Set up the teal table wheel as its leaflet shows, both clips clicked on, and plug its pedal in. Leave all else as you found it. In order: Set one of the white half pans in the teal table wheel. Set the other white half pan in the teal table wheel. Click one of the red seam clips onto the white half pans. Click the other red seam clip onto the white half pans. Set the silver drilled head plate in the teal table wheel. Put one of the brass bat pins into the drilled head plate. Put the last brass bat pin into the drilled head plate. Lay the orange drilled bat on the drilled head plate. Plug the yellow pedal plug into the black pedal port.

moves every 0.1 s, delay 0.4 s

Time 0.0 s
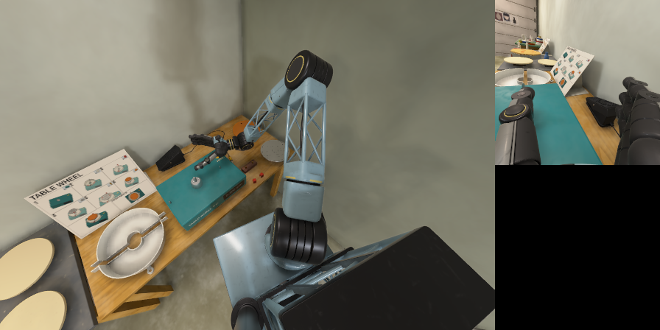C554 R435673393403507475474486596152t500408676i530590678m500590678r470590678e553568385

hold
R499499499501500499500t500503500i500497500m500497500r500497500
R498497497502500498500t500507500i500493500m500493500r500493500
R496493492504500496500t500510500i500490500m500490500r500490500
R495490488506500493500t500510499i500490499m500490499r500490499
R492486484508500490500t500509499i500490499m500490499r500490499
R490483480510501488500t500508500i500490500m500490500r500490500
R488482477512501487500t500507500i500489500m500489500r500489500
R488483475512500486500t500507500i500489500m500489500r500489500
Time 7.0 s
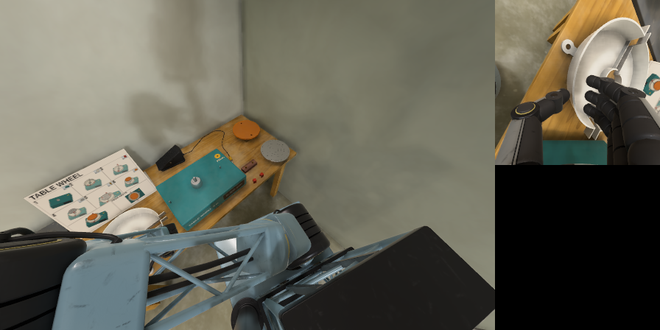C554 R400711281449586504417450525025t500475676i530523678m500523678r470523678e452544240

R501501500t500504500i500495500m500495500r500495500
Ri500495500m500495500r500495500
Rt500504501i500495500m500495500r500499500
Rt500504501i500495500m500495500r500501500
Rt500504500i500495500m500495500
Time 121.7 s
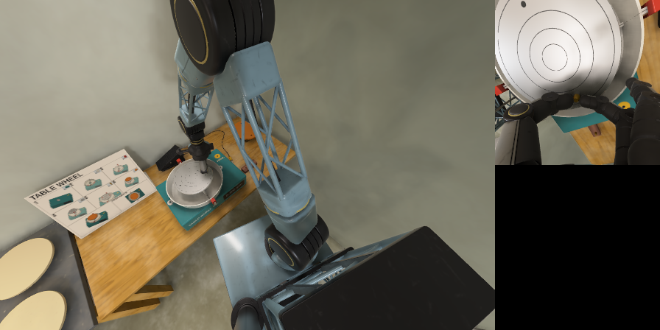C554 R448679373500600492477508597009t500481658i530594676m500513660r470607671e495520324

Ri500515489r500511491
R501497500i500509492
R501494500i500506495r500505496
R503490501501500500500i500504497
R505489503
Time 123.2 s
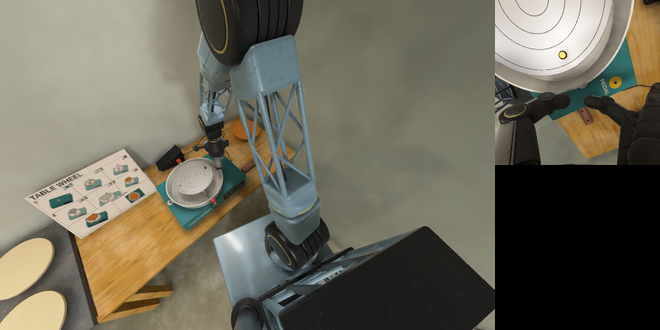C554 R466680384495600505477494597023t500476658i530625657m500521660r470623659e504516323

R537523522501500500500
R535525521499500498500
R534528521496501497500
R532529521494501497500
R530528520494500496500
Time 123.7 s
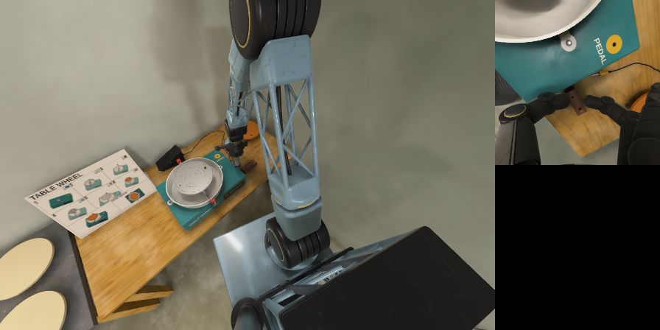C554 R487690396491598515478483596023t500476658i530625657m500521660r470622659e513519335

R528526518494500496500
R522521514495500497500
R518517511496500498500
R512510507498500498500
R506506504499500499500
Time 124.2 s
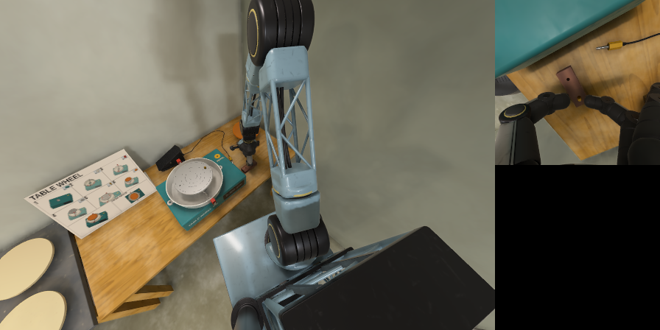C554 R505705407497600506477493597023t500476658i530625657m500521660r470622659e519531354

R502502502
R501501501
hold
hold
hold
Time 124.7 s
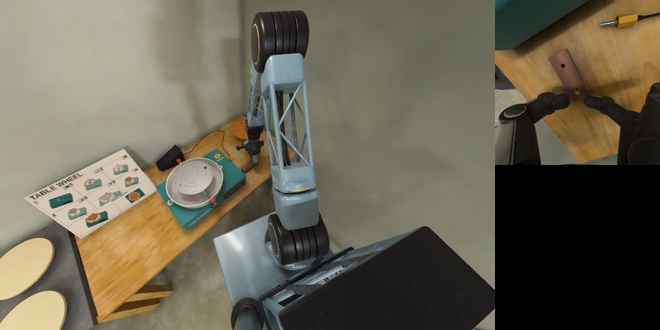C554 R512712412500600500477500597023t500476658i530625657m500521660r470622659e522538363

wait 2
R500501500
R500502500
R500502500500500499500
R500503500
R500505500
R501507501
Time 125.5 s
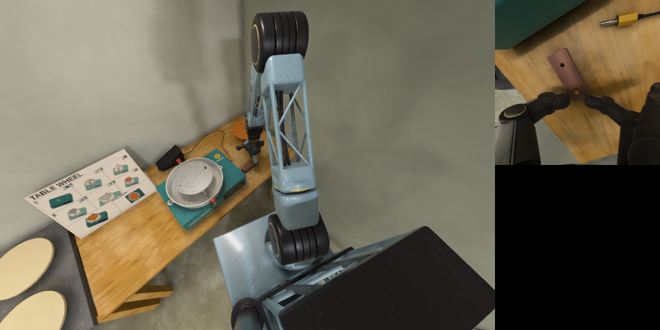C554 R512713412500600500477500597023t500476658i530625657m500521660r470622659e522539363

R501509501
R500510500
R500510500
R500509500
R500506500
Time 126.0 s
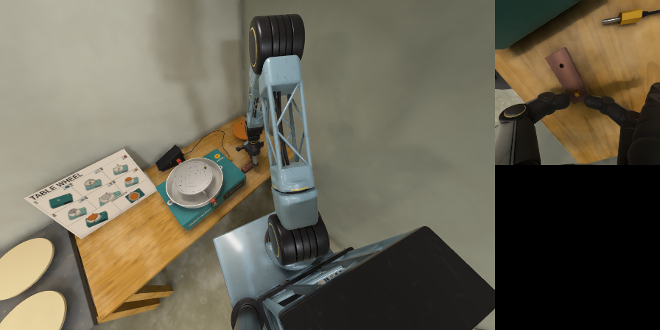C554 R512715412501600500477500597023t500476658i530625657m500521660r470622659e520541365

R500504499
hold
hold
Rt500502500m500498500r500502498
Rt500505500m500495500
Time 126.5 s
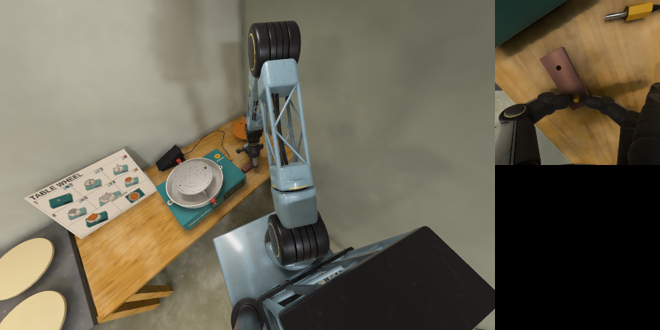C554 R512720412501600500477500597023t500476658i530625657m500521660r470622659e520544368

hold
Rt500504500m500495500
Rt500504500m500495500
Rm500495500
Rt500504500m500495500
Rt500499499m500499499
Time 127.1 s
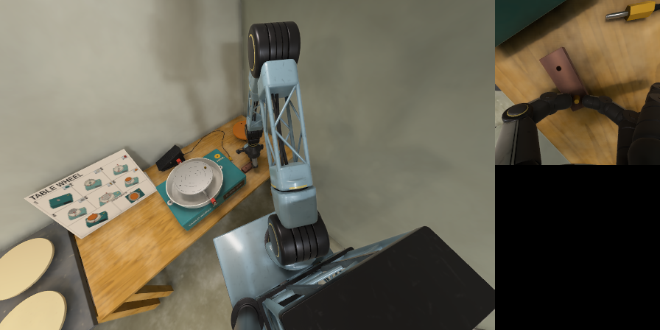C554 R512720412501600500477500597015t500480658i530625657m500517660r470621660e519544368

Rt500501498i500499501m500497497r500502498
Rt500503497i500495505m500494496r500498502
Ri500491508m500493497r500494505
Rt500504498i500491507r500492506
Ri500492506r500491506
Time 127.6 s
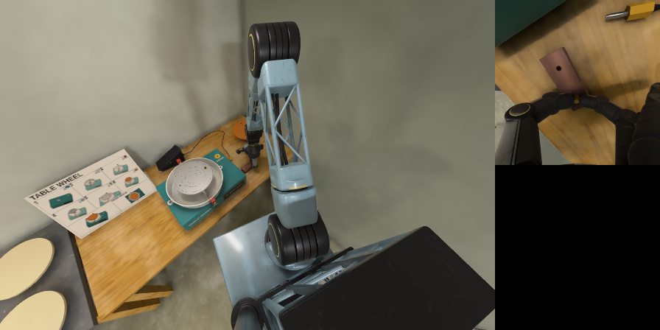C554 R512720412501600500477500597009t500482658i530625657m500513660r470621660e520544368

Rt500505498i500492506m500494497r500493505
Ri500492505r500492505
Ri500492505r500492505
R500498500
R500495500i500494504m500493497r500495503
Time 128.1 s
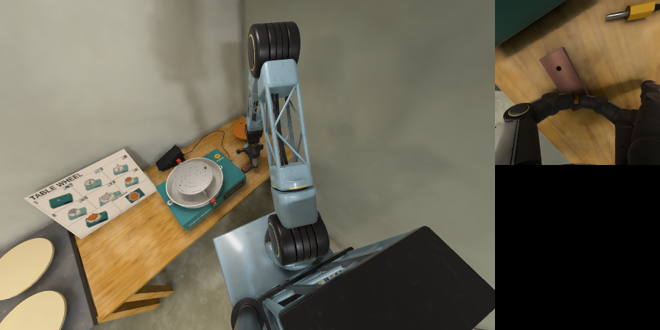C554 R512720412501600500477500597007t500482657i530614666m500512659r470611668e519544368

R500492500i500494503r500496502
R500489500
R498486499500499500500
R495484496500498500500i500497501r500497501
R488480491501497501500i500496502
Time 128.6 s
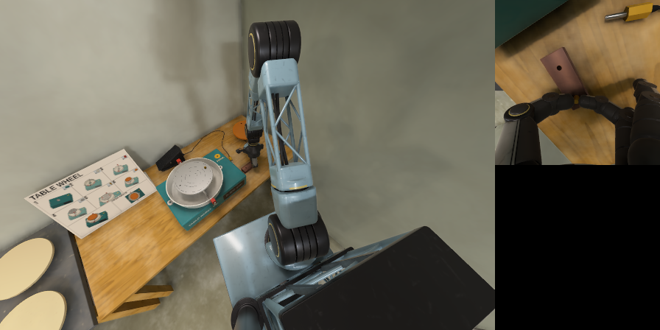C554 R512719412501600500477500597006t500482657i530604673m500512659r470602673e520544367

R480475486503495501500
R473470480504493502500i500497501r500497501
R468467477504493502500
R468466476504492502500
R468466476504492502500
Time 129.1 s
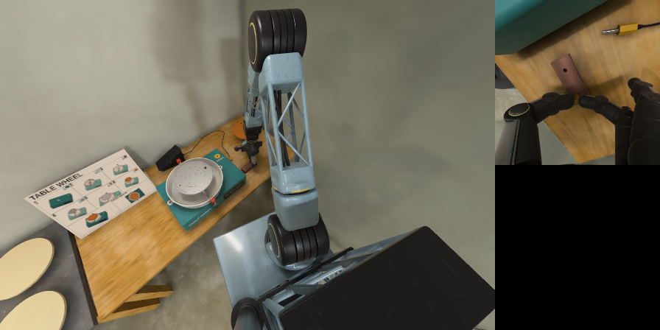C554 R509710409500600502474498596006t500482657i530597675m500512660r470597675e520538361

R468466476504492502500
R468466476504492502500
R467466476504492502500
R467467477504492502500
R467469476503492502500
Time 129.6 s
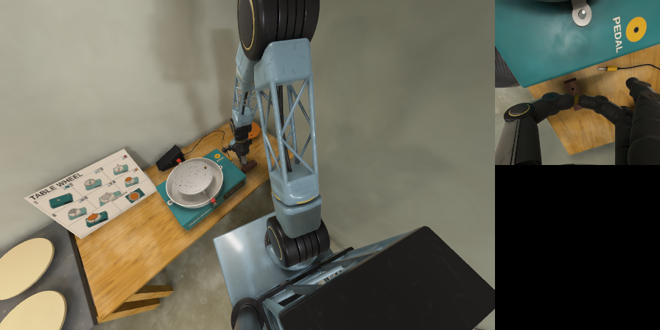C554 R492692397495599510460489591006t500482657i530595676m500512659r470595676e516523342

R466471476503492502500
R465475475502492501500
R464481473501492499500
R461487473499492498500
R459492472498492498500
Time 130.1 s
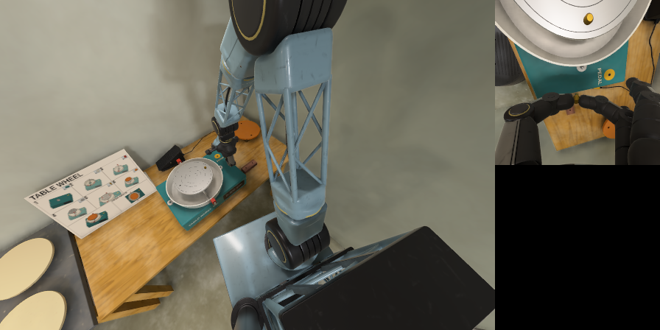C554 R474674384490598517448480583006t500482657i530595676m500512659r470595676e515512319

R458496471497492497500
R457499470496492497500
R457503470496492496500
R458506472495492496500
R459508473495492496500
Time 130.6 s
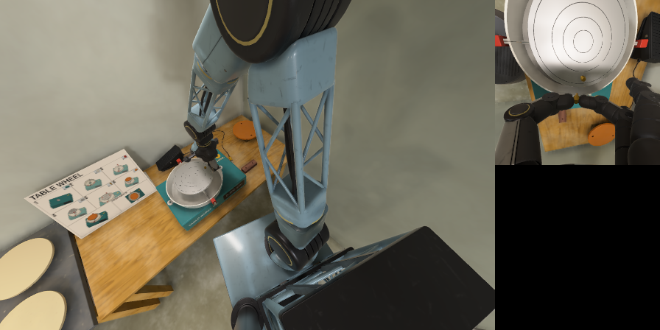C554 R453666369490598516435482574006t500482657i530595676m500512659r470595676e512508307

R463509475495493496500
R469509478495494497500
R476509483495495498500
R485507490496497498500
R492504494
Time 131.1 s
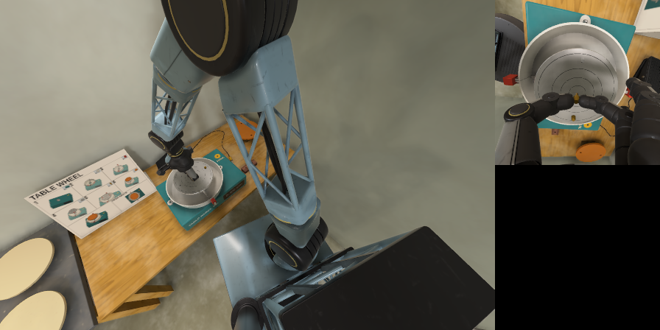C554 R430669354497600507424493564006t500482657i530595676m500512659r470595676e500513309

R496501497499499500500
R499500499
hold
hold
hold
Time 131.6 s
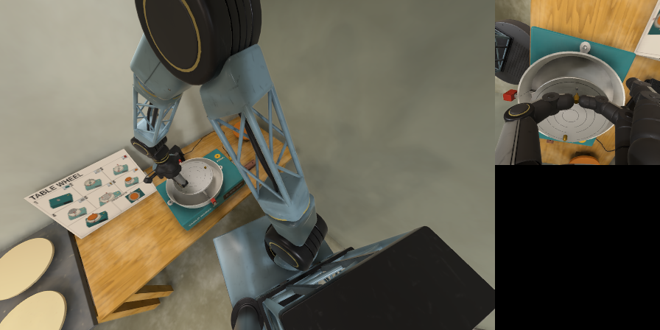C554 R421672347501600500420501560006t500482657i530595676m500512659r470595676e490517313

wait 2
R500501499
R500502499499500499500
R499504499498500498500
R499505499497500498500
R499505499
R500504501
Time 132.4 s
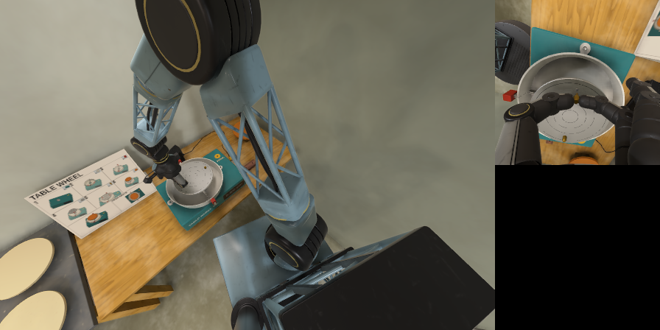C554 R420672347501600500420501559006t500482657i530595676m500512659r470595676e490518313

R501504501499500500500
R501504502
R501503502
R501503501
R501504500
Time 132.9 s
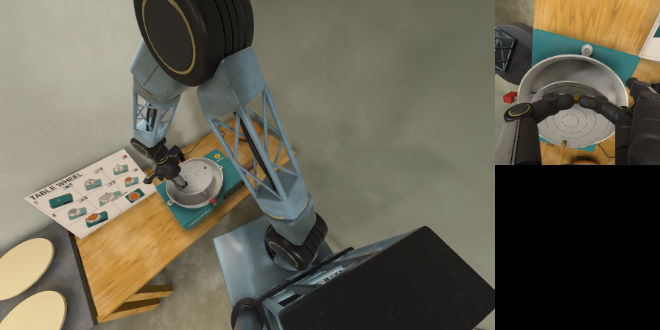C554 R420675346503600497420504559006t500482657i530595676m500512659r470595676e488520316

R500505500
R500505500
R500505500
R500504500
R500503500
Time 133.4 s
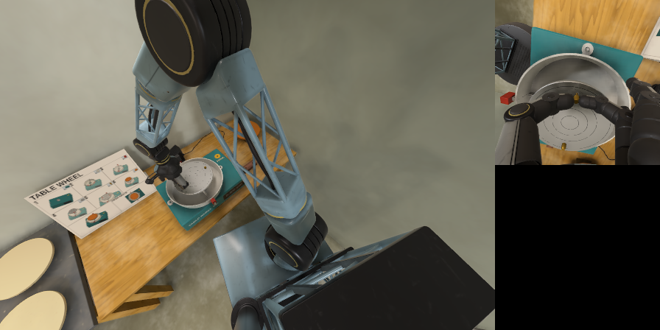C554 R421677347503600496420505559006t500482657i530595676m500512660r470595676e487521318

hold
hold
hold
R501501500t500502499m500497498
Rt500500499m500499500
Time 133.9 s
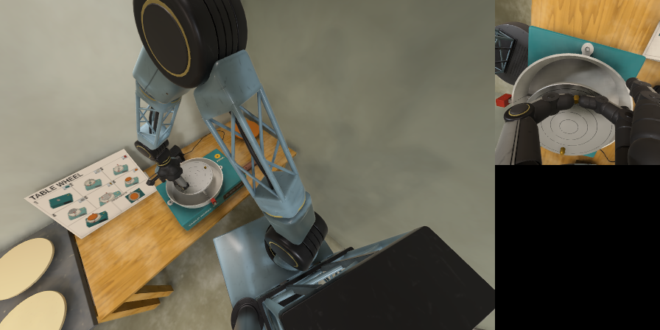C554 R420679347503600496420505559006t500482657i530595676m500512660r470595676e485522319

Rt500499500m500501500
Rt500499500
Rt500499500m500501500
Rt500499500m500502500
Rt500495500i500502499m500506500r500502499
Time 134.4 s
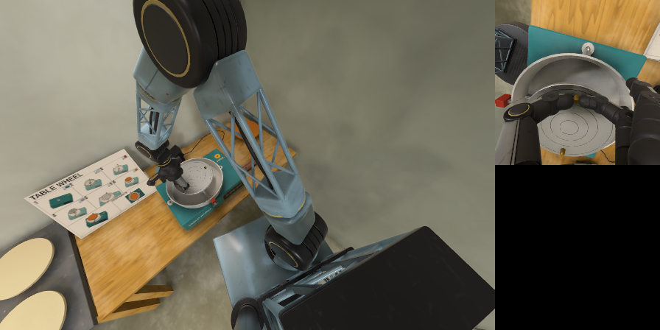C554 R421680347503600496420505559007t500481657i530595676m500512660r470595676e485522319

Rt500492500i500515492m500510500r500515492
R500498500t500495500i500517491m500511500r500517491
R500494500t500499500i500516490m500509501r500516490
R500488500i500515489m500503501r500515489
R500483500i500513490m500498501r500513490
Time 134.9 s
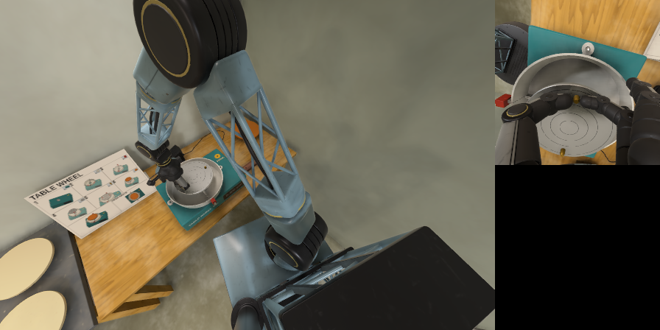C554 R421680347503600496420505559014t500479657i530596676m500516659r470596676e485522319

R500481500i500509494
R500481500i500505496r500506496
R500486500i500502498
R500491500
R500496500i500502499
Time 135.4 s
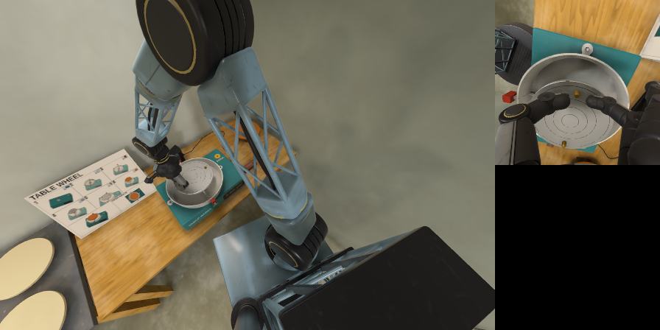C554 R420674347503600496420505559024t500476657i530621660m500524660r470621660e488520317

Rr500502498
hold
hold
Rt500496503m500504502r500502498
Rt500475513i500498501m500525512r500501498
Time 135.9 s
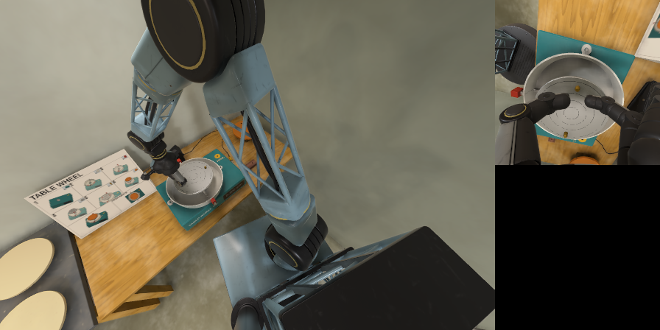C554 R420669347503600496420505559023t500476658i530625657m500522660r470623659e491517314

Rt500440513m500556516r500502498
Rt500421501m500577503r500501498
Rt500428489i500496502m500565492r500502497
Rt500454485m500540486r500502497
Rm500521489r500502497
Rm500512493r500502497
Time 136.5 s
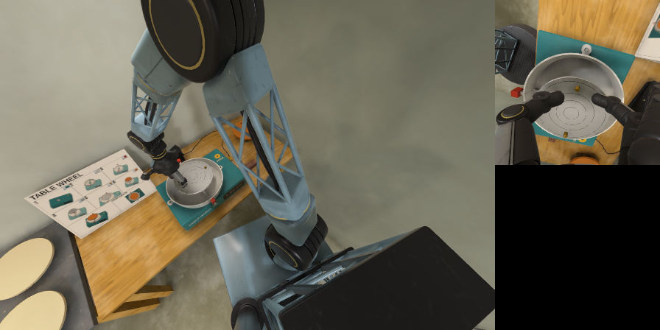C554 R420669347503600496420505559067t500455670i530623658m500546673r470621660e491517314

Rt500495496r500503496
Rt500496497
hold
Rr500504495
Rr500505495
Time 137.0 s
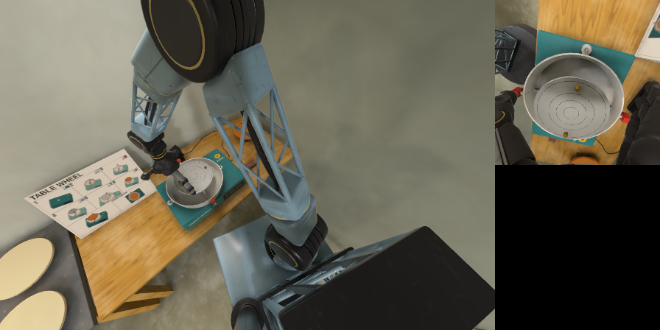C554 R420669347503600496420505559152t500385659i530619660m500615662r470617664e491517314

Rr500505495
hold
Rr500505495
Rr500505495
Rr500505495
Rr500506494
Rr500505495
Rr500506494
Rr500505495
Rr500506495
Rr500505495
Rr500505495
Rr500504495
Rr500504495
R502500503501500500500r500505495
R505500507501499500500r500505495
R510501517502498500500r500506495
R517502529503497501500r500505495
R522503537503495502500r500505495
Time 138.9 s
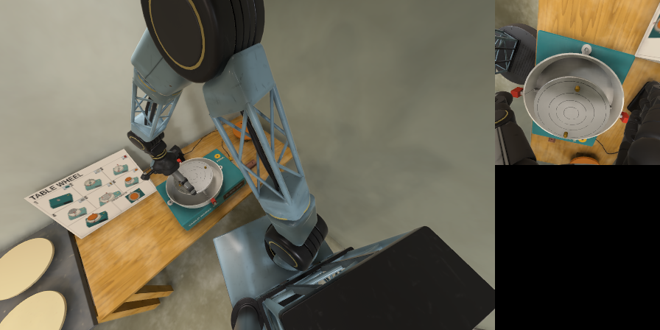C554 R420669347503600496420505559152t500381656i530619660m500618660r470616665e491517314

R524503541504495502500r500504495
R525504543505495502500r500504495
R525504544505494502500r500505495
R526504544504495502500r500505495
R526504543504495501500r500506495
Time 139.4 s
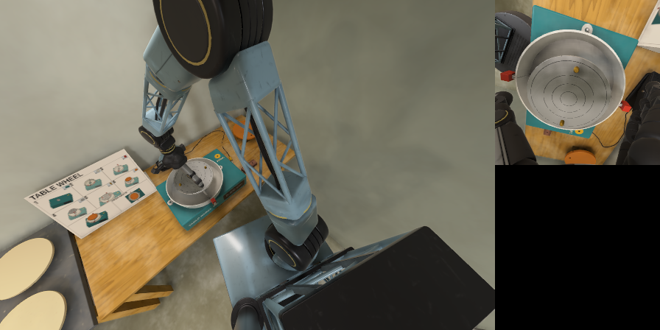C554 R427670358502600500417502555152t500381656i530619660m500618660r470616664e494517317

R525504543505495501500r500505495
R525503543505495502500r500505495
R525503544505495502500r500504495
R525503544505495502500r500504495
R524504543505494502500
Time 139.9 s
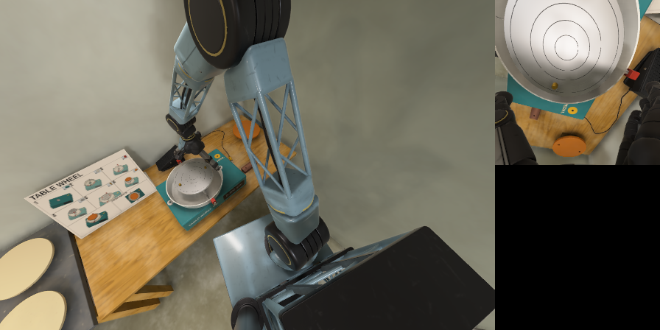C554 R441672382498600507412495546152t500381656i530619660m500618660r470616665e501518325

R525504543505494502500r500505495
R526504543505495502500r500505495
R525505543504495502500r500506495
R525506542503495501500r500505495
R525509542502495501500r500505495
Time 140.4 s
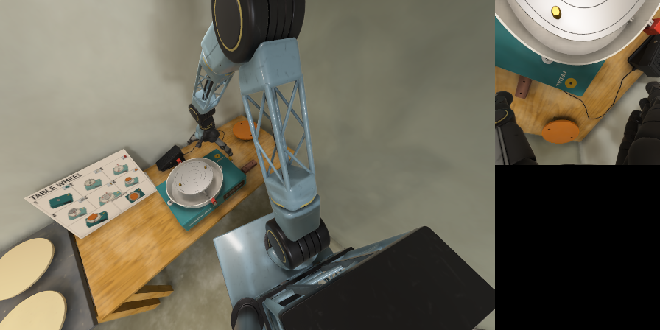C554 R454674406493599515407488536152t500381656i530619660m500618660r470616665e508521335

R524512542501495500500r500504495
R523515542500495499500r500504495
R522518541499495498500r500505495
R522520540498495498500r500505495
R522521540497495498500r500506495
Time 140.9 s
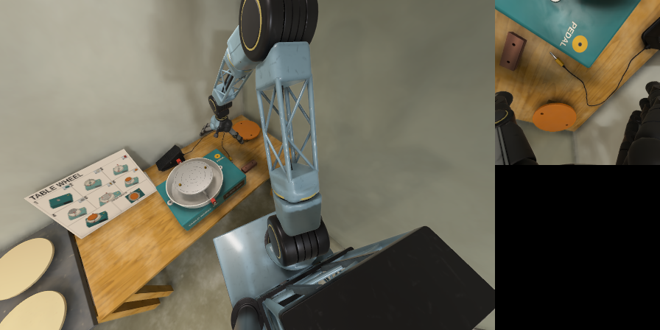C554 R468677429489597520405484526152t500381656i530619660m500618660r470616664e518526348

R523522540496495497500r500505495
R522522539496495497500r500505495
R521522539497495497500r500504495
R522522540497495497500r500504495
R522523540497495497500
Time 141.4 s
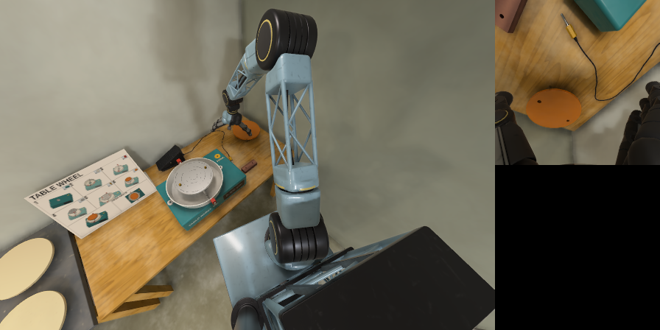C554 R480687451491598515402488516152t500381656i530619660m500618660r470616665e527541366

R522522538497495497500r500505495
R520520536497495498500r500505495
R516517531497496498500r500506494
R514515525498497498500r500505495
R510510517499498498500r500506495
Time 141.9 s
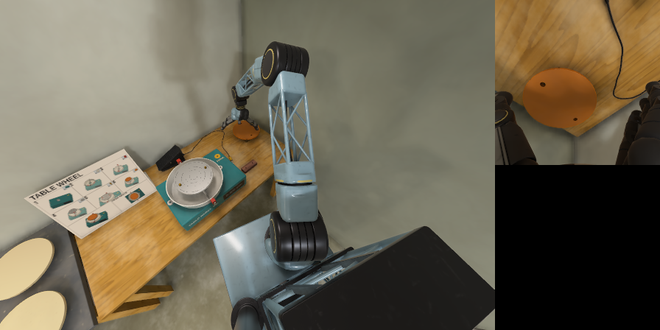C554 R492699472496600506400495507152t500381656i530619660m500618660r470616665e532562382

R506506511500499499500r500505495
R503503506r500505495
R501501502r500504495
Rr500504495
Rr500505495
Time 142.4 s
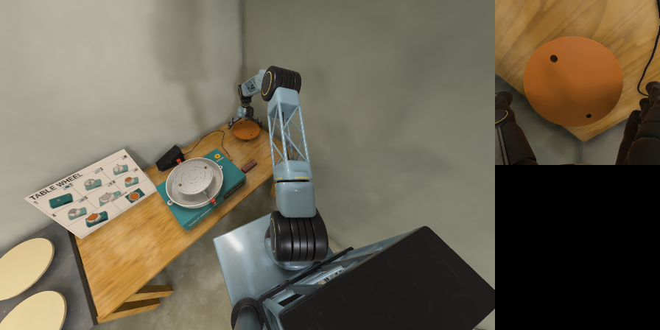C554 R501708487499600500400499500152t500381656i530619660m500618660r470616665e533582392

Rr500505495
Rr500506495
Rr500505495
R500501500r500505495
R501503499r500504495
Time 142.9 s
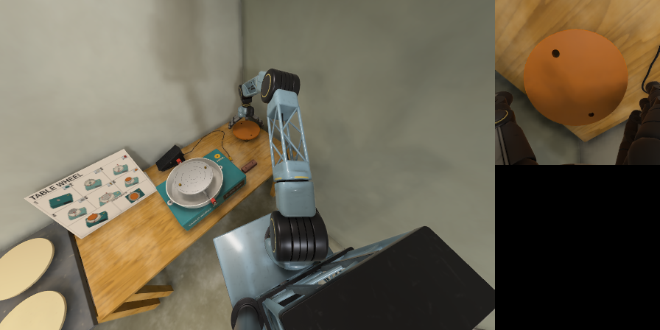C554 R502709489499600500400499500152t500381656i530619660m500618660r470615665e533583393

R502507498500499499500r500504495
R502512497r500505495
R501514496r500505495
R501514497r500506495
R500512499r500505495
R499511500r500505495
R499509500r500504495
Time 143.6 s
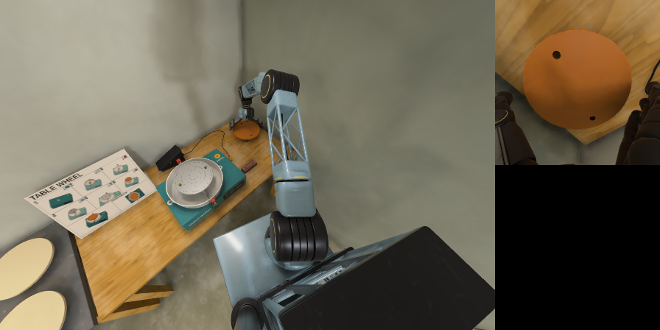C554 R502712488500600500400500499152t500381656i530619660m500618660r470616665e533584393

R499507500
R499505500r500505494
Rr500505493
Rt500501501i500499501m500499501r500490504
R500501499i500495503m500495503r500472515
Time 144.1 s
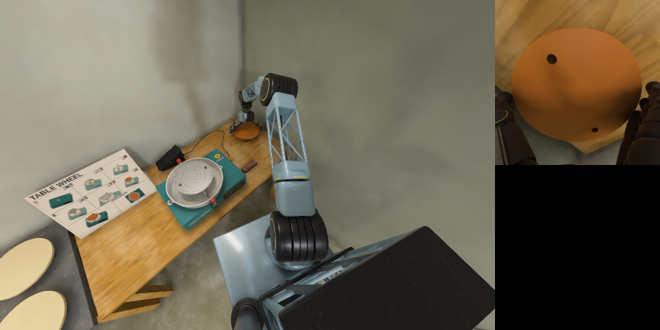C554 R502718488500600500400500499152t500381656i530619660m500618660r470617664e533588394

Ri500491505m500491505r500502497
Rt500504503i500495503m500495503r500504496
Rt500511509m500499501r500504496
Rt500518512i500496502m500495503r500494503
Rt500524515i500491505m500489507r500489507
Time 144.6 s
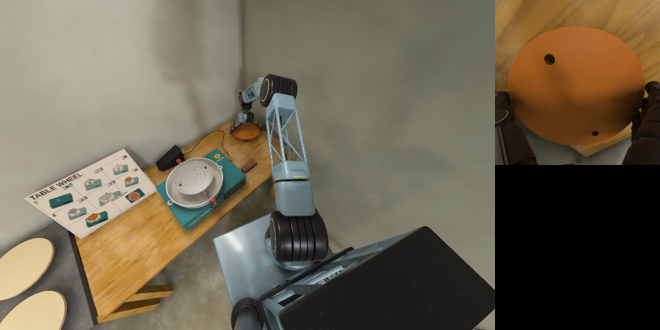C554 R502719488500600500400500499152t500380656i530618661m500617661r470611666e532588395

Rt500521512i500490506m500486508r500490506
Ri500490506m500485509
hold
hold
R500500500t500519511
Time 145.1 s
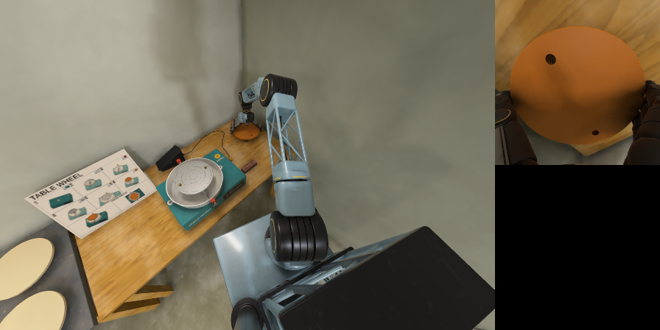C554 R502719488500600500400500499152t500384659i530612664m500616661r470612664e532588395

R499498500
R499494500
R499490500t500518511i500490506m500484509
R500485500
R500482500
R500481500
R500484500t500518511r500493504
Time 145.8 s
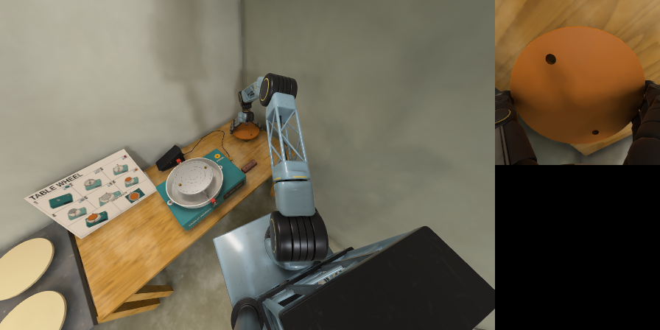C554 R502718487500600500400500499152t500385659i530612664m500615662r470611664e532588394

R500489500
R500492501
hold
R500498500t500517511i500490506m500484510
hold
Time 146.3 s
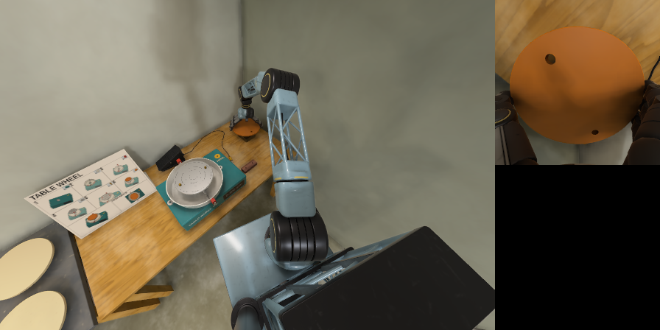C554 R502710488500600500400500499152t500384659i530611665m500614662r470611665e533583393

hold
hold
R499497496500502500500t500517510i500491505m500484509r500495503
R496494492500503500500
R492488484500505499500e499482493
R488484477500507499500e497474489
